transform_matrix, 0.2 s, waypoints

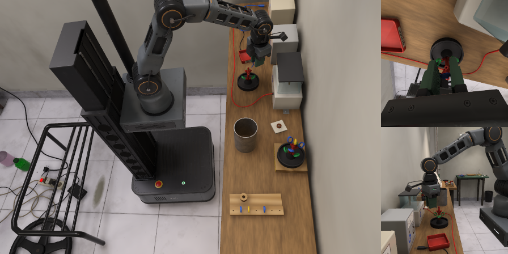R 510 83 119, -3 -1 -100, 43 -90 0, 20. Base. Camera 376 -771 1028, -13 52 -84, 99 1 -15
matrix: 0.903 0.428 -0.030 0.510 0.428 -0.904 -0.013 0.083 -0.033 -0.002 -0.999 0.119; gripper: 0.020
base: 0.000 0.000 0.000

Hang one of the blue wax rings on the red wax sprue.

matrix: 0.898 0.440 -0.012 0.512 0.440 -0.898 -0.009 0.086 -0.014 0.003 -1.000 0.110; gripper: 0.019
